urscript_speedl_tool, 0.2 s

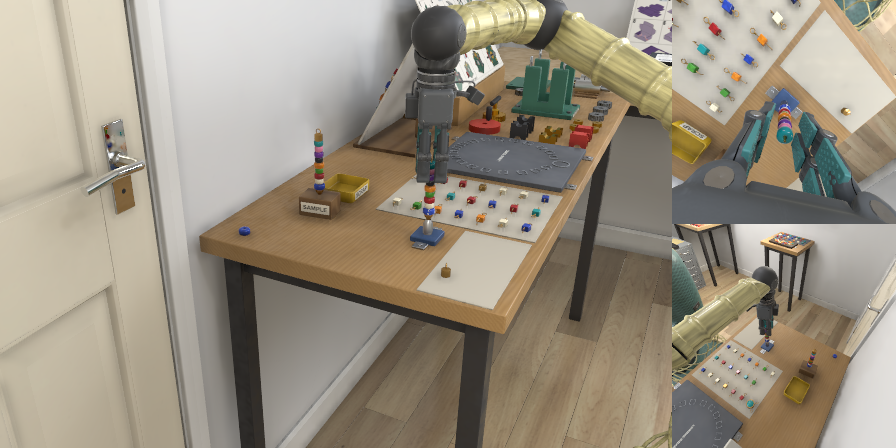R 164 430 1120, 0 100 0, -7 0 -100, 34. Base. Camera 569, 0 43 90, 100 1 0

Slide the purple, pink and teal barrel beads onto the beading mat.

speedl(in_tool([-0.002, 0.001, -0.001, 0.00, 0.00, 0.00]), a=5)
rq_move(234)
set_base([0.000, 0.000, 0.00])
